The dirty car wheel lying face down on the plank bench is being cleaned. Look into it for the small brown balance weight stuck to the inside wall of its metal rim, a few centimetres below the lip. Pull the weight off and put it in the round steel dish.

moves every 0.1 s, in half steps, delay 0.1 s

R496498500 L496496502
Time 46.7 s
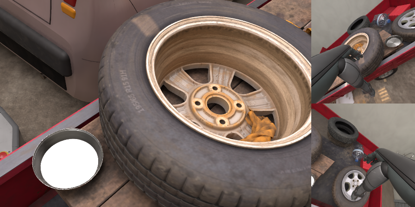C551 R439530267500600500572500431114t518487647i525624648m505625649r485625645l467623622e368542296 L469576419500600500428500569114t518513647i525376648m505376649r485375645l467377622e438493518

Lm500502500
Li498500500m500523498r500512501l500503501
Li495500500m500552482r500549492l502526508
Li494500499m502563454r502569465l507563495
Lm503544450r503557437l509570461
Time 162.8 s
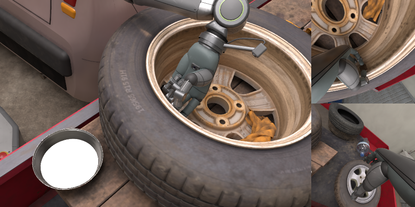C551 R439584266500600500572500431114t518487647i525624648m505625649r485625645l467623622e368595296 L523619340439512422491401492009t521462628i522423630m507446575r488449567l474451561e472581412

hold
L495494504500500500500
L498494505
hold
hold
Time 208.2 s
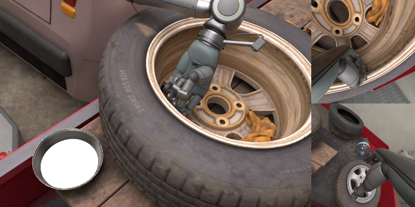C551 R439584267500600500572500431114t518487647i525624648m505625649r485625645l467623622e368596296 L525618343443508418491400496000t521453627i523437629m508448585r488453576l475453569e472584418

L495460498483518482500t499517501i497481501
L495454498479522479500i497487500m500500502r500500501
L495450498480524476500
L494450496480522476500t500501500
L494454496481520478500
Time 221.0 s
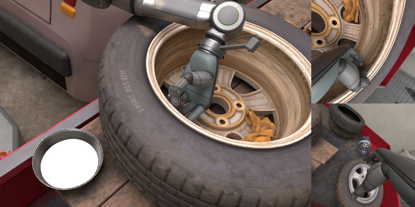C551 R439594267500600500572500431114t518487647i525624648m505625649r485625645l467623622e368606296 L522619341426505433472407524011t522465627i521424628m508448582r488451573l475453566e473591416

L482494489t499496500i501505500m500500501
L486494493
R496496502 L495494503
L498494505497500499500
L498494505497500499500
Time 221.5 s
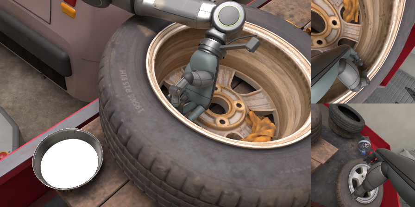C551 R439594266500600500572500431114t518487647i525624648m505625649r485625645l467623622e368606296 L522619341426505433472407524010t522465628i521424629m508448583r488451574l474453567e473590415

R498498501
L496494500
R501498502 L495494503
hold
L495494504
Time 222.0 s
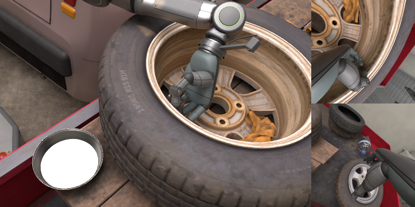C551 R439594267500600500572500431114t518487647i525624648m505625649r485625645l467623622e368606296 L522619341426504433472407525010t523465629i521425630m508448583r488451574l474453567e473590415

R496498500
R493498499 L496494502
L498494505
R496498500 L502494508498498501500
L502494510
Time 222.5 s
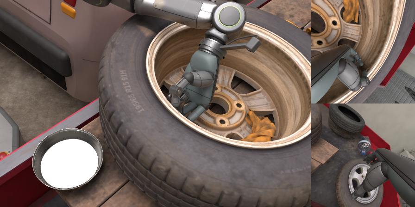C551 R439594267500600500572500431114t518487647i525624648m505625649r485625645l467623622e368606296 L522619341426504433472407525010t523465629i521425630m508448583r488451574l474453567e473589415

hold
hold
L502494508
Lt499495496i501505497m500500501
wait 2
L503494512497498499500
L505494515
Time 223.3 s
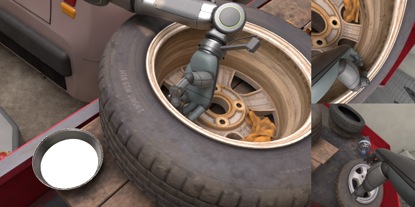C551 R439594267500600500572500431114t518487647i525624648m505625649r485625645l467623622e368606296 L522619341426503433473407525010t522465629i521425630m508448584r488451574l474453567e473589414

hold
hold
hold
hold
L506494517498496501500
L507496519
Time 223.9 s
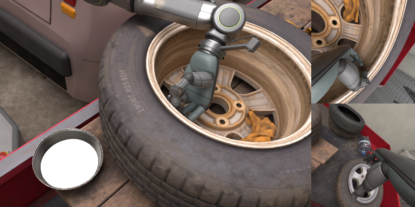C551 R439594266500600500572500431114t518487647i525624648m505625649r485625645l467623622e368606296 L522619341426502432473407526010t522465630i521425630m508448584r488451574l474453567e473589414

L507496519498496501500
hold
Lt498496498i501507495
L499494507t499497499m500500499
L490494498499500498500t500498500i500502500
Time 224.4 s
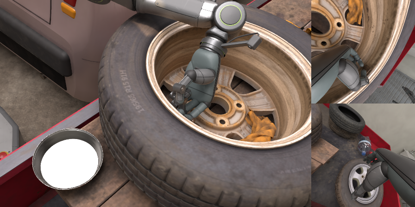C551 R440594267500600500572500431114t518487647i525624648m505625649r485625645l467623622e368606297 L525620344428501431474407526004t521461626i522429628m508448584r488451574l474453567e474588416

R491498495 L489494494t500503501i500498502m500500505r500501505l501501504
Lt500500502i500501502
L493496499t500497502i500503502
L495496504t500496501i500504501
Lt500495500i501505500
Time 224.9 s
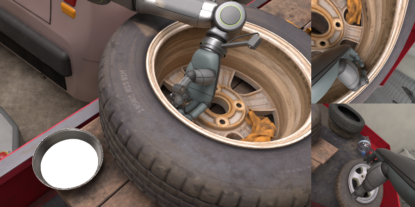C551 R439594266500600500572500431114t518487647i525624648m505625649r485625645l467623622e368606296 L524619343428501431473407527001t521459628i522432630m508448589r489452579l475454571e473588416

Lt500496500i501506500
R496498500 Lt500496500
L491494500t500502500i499495500
L491494495505504496500t500506499i499490499
L490492492506508493500t499510500i498488500
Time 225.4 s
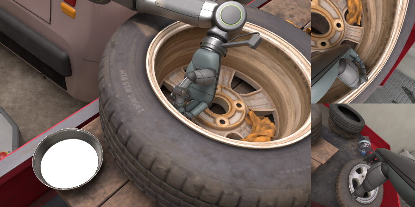C551 R439594267500600500572500431114t518487647i525624648m505625649r485625645l467623622e368606296 L524619343428501431473407526000t521456628i522434630m508448589r489452579l475454571e474588415

L490490492506508495500t499511502i498489500
Lt499510502i498491500
hold
Lt500503499
Lt500501498
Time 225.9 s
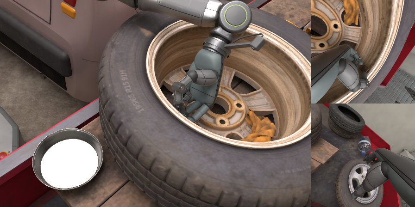C551 R439594267500600500572500431114t518487647i525624648m505625649r485625645l467623622e368606296 L524619342425505434472407525018t520469630i520419630m508448589r489452579l475454571e474582411

hold
L489496501
hold
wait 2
L485496496
L478496490
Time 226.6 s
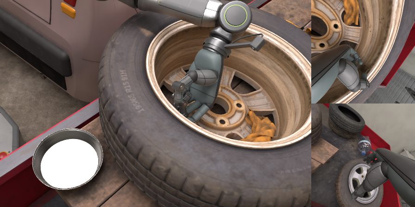C551 R439594267500600500572500431114t518487647i525624648m505625649r485625645l467623622e368606296 L524619342425505434472407524019t520470628i520419630m508448589r489452579l475454571e474583411

L472496487
L472496487
L478496490
L481496491
Li500498502
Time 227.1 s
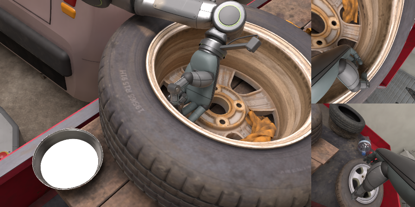C551 R440594267500600500572500431114t518487647i525624648m505625649r485625645l467623622e368606296 L522619341426506433471407524018t520470627i520420628m508448589r489452579l475454571e473590415

R495498498
L483496492t500501501i499498502
R495498498 L482496491t500501502i499498503
R496496500 L483496492t500498501i500501502
Lt500496501i500503502
Lt500496501
R495498498 Lt500497501i500503502
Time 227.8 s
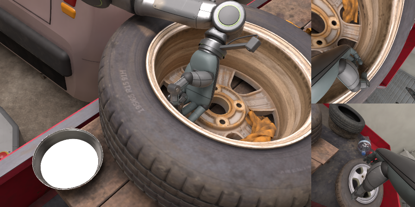C551 R439594267500600500572500431114t518487647i525624648m505625649r485625645l467623622e368606296 L522619341426506433471407524016t520468627i521421628m508448589r489452579l475454571e473591416

Li500503502
Lt500502500i500499501
Lt500495498i501505498m500500498r500500498l500499499
L482494489t501487495i502512495m500501496r500500496l500500497
L484494490t502482493i503517493l501500497
Lm500500496r500500496l501499497
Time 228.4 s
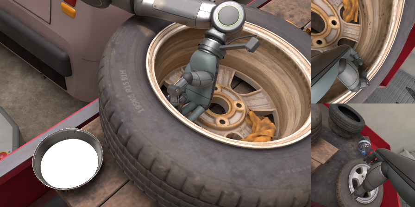C551 R439594267500600500572500431114t518487647i525624648m505625649r485625645l467623622e368606296 L522619341426506433471407524012t521465627i521423628m508449586r489452576l475454569e473591415

Lt502482493i503518493m500500496r500500497l501499497
L484494490497502499500m500500496r500500497l501499497
Lm500500496r499500497l500500497
Lt502483494i503516494m500500496r499499497l500500497
Lt501486495i502513495m500500497r500499497
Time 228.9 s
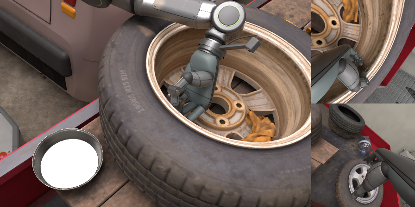C551 R439594267500600500572500431114t518487647i525624648m505625649r485625645l467623622e368606296 L522619341425506434471407524011t521465627i521424628m508449580r488452571l475453564e473590415

Lt501489497i502510497m500499498l500499499
Lt500493498i501508498m500498500r500498499
Lt500496499i501505499m500499502r499499501l500499501
Lt500498500i500503500m500500504r499500503l500500503
hold
Lm500501503r500501503l501501503
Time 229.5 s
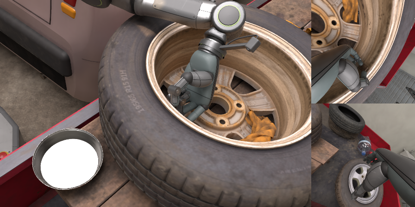C551 R439594267500600500572500431114t518487647i525624648m505625649r485625645l467623622e368606296 L522619341425506434471407524011t521465627i521424628m508448579r488451570l474451564e473591415

hold
hold
Lm500500502r500500501
hold
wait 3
L485494487
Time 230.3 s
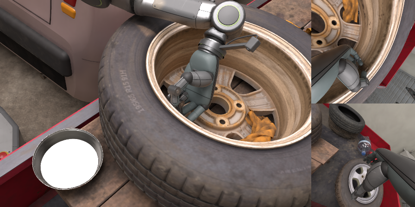C551 R439594267500600500572500431114t518487647i525624648m505625649r485625645l467623622e368606296 L522619341426506433471407524011t521465627i521424628m508448584r488451574l475453567e473591416

L484494483
Ll500500501
hold
L484496485
hold
hold
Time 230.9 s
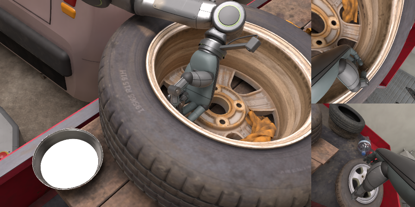C551 R439594267500600500572500431114t518487647i525624648m505625649r485625645l467623622e368606296 L522619341425506434471407524010t520465627i521424628m508448584r488451574l474453568e473590415

hold
L492494497
L501494506498502501500
L502494508
hold
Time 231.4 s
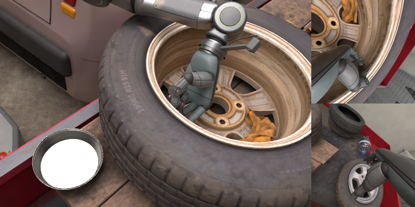C551 R439594266500600500572500431114t518487647i525624648m505625649r485625645l467623622e368606296 L523619340425505434472407525011t520465628i521425629m508448584r488451574l474453568e474586412

Lt501496499i501504499
hold
hold
hold
L491496504
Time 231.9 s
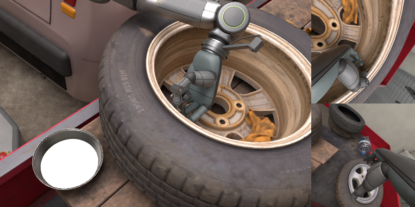C551 R439594267500600500572500431114t518487647i525624648m505625649r485625645l467623622e368606296 L523619342425505434472407525011t521465628i521425629m508448584r488451574l474453568e474585412

L490496502
hold
hold
L500486509500500491500
L510476517502502481500
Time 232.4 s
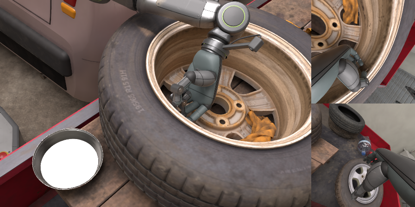C551 R439594267500600500572500431114t518487647i525624648m505625649r485625645l467623622e368606296 L523619342425505434472407525011t521465628i521425629m508448584r488451574l474453568e474585413

L521458526505504469500
L523442527508506461500
L517432518510508456500
L509428509510508456500
L495428494512510455500
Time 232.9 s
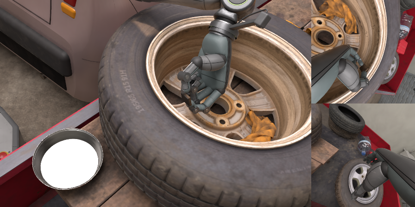C551 R439594267500600500572500431114t518487647i525624648m505625649r485625645l467623622e368606296 L528610346426527438450416522011t521465628i521425629m508448584r488451574l474453568e475585420

L484432483513512457500
L470436472513514457500
L460444466513514457500
L448452458513514457500
L441460453513514457500
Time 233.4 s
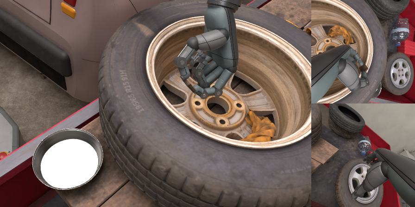C551 R439594267500600500572500431114t518487647i525624648m505625649r485625645l467623622e368606296 L525600343434553447429432520011t521465628i521425629m508448584r488451574l474453568e475586421

L432470448511516457500
L427478446511516457500
L423486443509516456500
L419492443509516456500
L414498443507518457500
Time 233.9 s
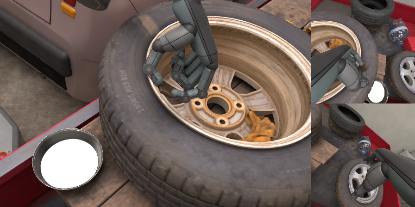C551 R439594267500600500572500431114t518487647i525624648m505625649r485625645l467623622e368606296 L513595333451577460413457524011t521465628i521425629m508448584r488451574l474453568e471594414

L412502444507518457500
L409510445504518456500
L406514449504518456500
L401524453504518456500
L398532457507518457500
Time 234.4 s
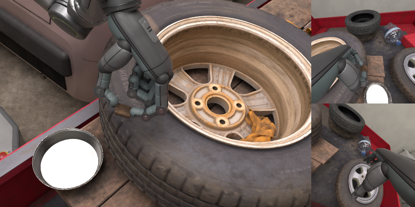C551 R439594267500600500572500431114t518487647i525624648m505625649r485625645l467623622e368606296 L493598320477592469407489535011t521465628i521425629m508448584r488451574l474453568e458611398

L396548465511518457500
L394564476516516459500
L403584494522512466500
L415598511527508472500
L434612528532504479500
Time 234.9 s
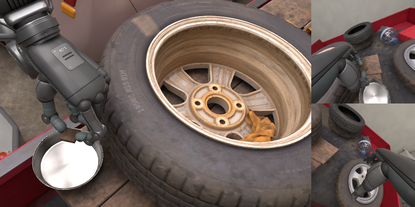C551 R439594267500600500572500431114t518487647i525624648m505625649r485625645l467623622e368605297 L474611315502598479412512546011t521465628i521425629m508448584r488451574l474453568e428634383

L450616539533502485500
L467612544529498491500
L483600543524496495500
L493586536518496496500
L498576529513496499500
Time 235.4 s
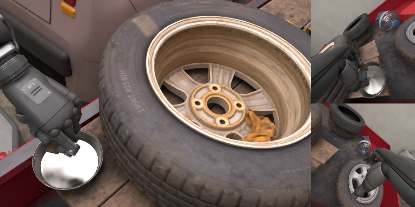C551 R439594267500600500572500431114t518487647i525624648m505625649r485625645l467623622e368605297 L466633323511599498413511549011t521465628i521425629m508448584r488451574l474453568e407646383

L499568518
L500564509
L497556503
L496548502
L496536502
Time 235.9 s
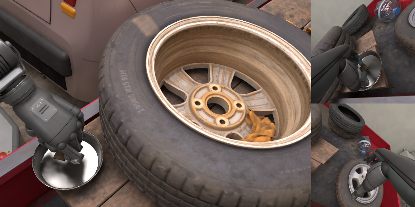C551 R439594267500600500572500431114t518487647i525624648m505625649r485625645l467623622e368605296 L466649327512599504412508548011t521465628i521425629m508448584r488451574l474453568e397653390

L497526499
L497514499
hold
hold
hold
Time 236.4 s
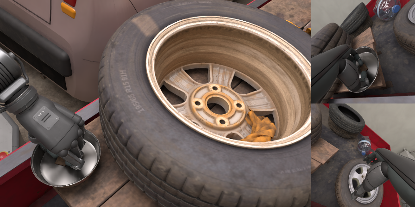C551 R439594267500600500572500431114t518487647i525624648m505625649r485625645l467623622e368605296 L466654327511599504412508548010t520464628i521425629m508448584r488451574l474453568e395654391

L504504498
L509508496
L509512496
L507512497
L504510498t501497499
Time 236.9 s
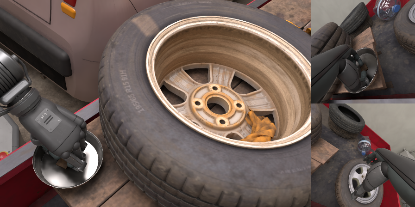C551 R439594267500600500572500431114t518487647i525624648m505625649r485625645l467623622e368605296 L467654327511599503412508548009t521465628i522427628m508448584r488451574l474453568e397653391

Lt501496499i500502500
hold
hold
hold
hold
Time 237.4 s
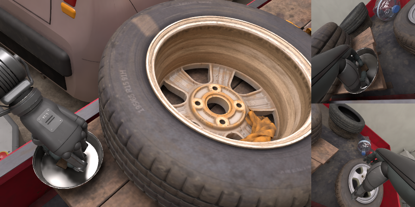C551 R439594267500600500572500431114t518487647i525624648m505625649r485625645l467623622e368606296 L468654326510599503413508548009t521465628i521427629m508448584r488451574l474453568e398653392

hold
L496502502t501498500i500501500
L492496502t499500500i500501500
Lt500501500i500499500
L494496501
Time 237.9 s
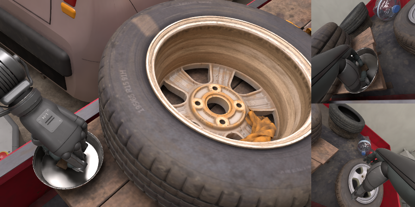C551 R439594266500600500572500431114t518487647i525624648m505625649r485625645l467623622e368606296 L467654326511599503412508548009t521465628i521426629m508448584r488451574l474453568e397653391

Lt500502500i500499500
Lt500503500i500498500
Lt499507500i499495500
Lt499510501i499492500m500500502r500500502l500500502
Lt498509501m500500503
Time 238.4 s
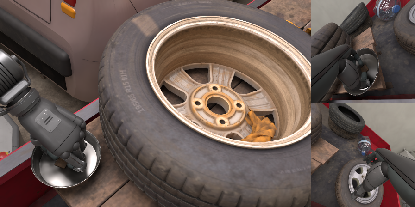C551 R439594267500600500572500431114t518487647i525624648m505625649r485625645l467623622e368605296 L467654326511599503412508548018t521471628i521420629m508448585r488451575l474453568e396653391

Lt498506500m500500503r500500502
L496498502r500500502l501501501
Lm500500501
Lt498502500r500501502l501501501
hold
